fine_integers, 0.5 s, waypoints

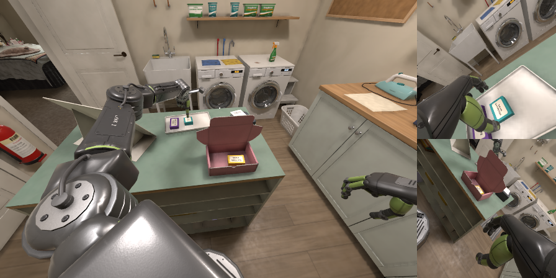R 466 -195 1017, -1 -1 -100, 38 93 -2, 49, tips 15 15 125, 24 79 125, 6 79 125, -10 40 66, -22 39 59. L 596 603 940, 0 0 -100, -67 -75 0, 77, tips 15 0 125, 24 -92 125, 6 -92 125, -10 -40 66, -21 -39 60. Base. Head 37 44. Camera 89 51 1417, 57 43 -70, 60 -80 0
46615,-19487,101737,-6029,-30778,236,4945,1487,1462,12463,2368,7876,12520,626,7938,12515,-995,4037,6625,-2175,3927,5915,59600,60305,93994,-29312,11163,10,7698,1512,-40,12457,2351,-9230,12526,637,-9245,12492,-1034,-4038,6583,-2136,-3873,5952,0,0,0,6488,7683

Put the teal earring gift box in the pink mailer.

46625,-19487,101730,-6030,-30776,239,4960,1521,1515,12470,2376,7824,12526,626,7905,12533,-997,4040,6640,-2140,3929,5870,59248,59924,87008,-29488,10782,-93,7695,1519,-49,12460,2348,-9247,12524,639,-9283,12488,-1046,-4058,6589,-2108,-3870,5948,-2,-3,0,6481,7684
